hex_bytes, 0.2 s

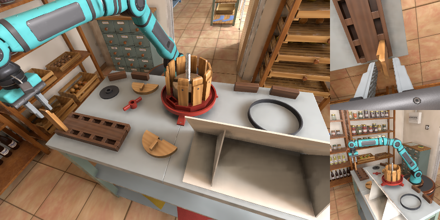R -464 365 370, 0 100 0, -31 0 -95, 28. Camera 508, -8 74 67, 99 10 0

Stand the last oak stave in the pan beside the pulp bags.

8037FF8078088037FFFFF
